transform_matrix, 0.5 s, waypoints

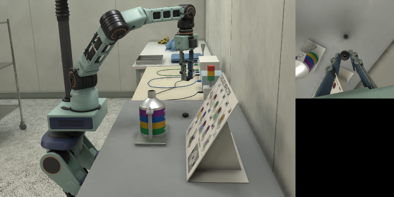R 509 37 1076, 2 0 -100, 71 70 1, 29. Base. Camera 501 -1590 1442, -10 95 -28, 99 10 -4
matrix: -0.702 0.712 0.021 0.509 0.712 0.702 -0.003 0.037 -0.017 0.013 -1.000 1.076; gripper: 0.029
base: 0.000 0.000 0.000

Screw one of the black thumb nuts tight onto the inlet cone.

matrix: -0.786 0.618 0.009 0.413 0.618 0.786 -0.001 -0.036 -0.007 0.004 -1.000 1.101; gripper: 0.023
